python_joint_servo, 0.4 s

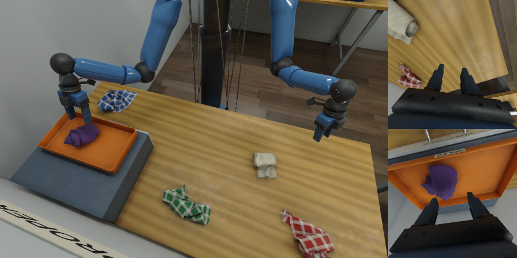R joints 64 28 102 14 -111 -28, 361 -678 261, 34 -18 -92, 48 88 0, 69. L joints 10 20 100 0 -105 6, 581 307 173, 25 5 -97, -28 96 -2, 41. Torso joints 728. Base. Camera 900 -262 885, -54 5 -84, 16 99 -4
right.servo_j([1.117, 0.491, 1.786, 0.243, -1.939, -0.491])
right.gripper.move(0.069)
left.servo_j([0.179, 0.350, 1.739, -0.005, -1.833, 0.102])
left.gripper.move(0.041)
torso.move(0.728)
base.move(0.000, 0.000, 0.000)

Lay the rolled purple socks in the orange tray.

right.servo_j([1.063, 0.504, 1.738, 0.129, -1.928, -0.485])
right.gripper.move(0.066)
left.servo_j([0.179, 0.351, 1.737, -0.005, -1.832, 0.102])
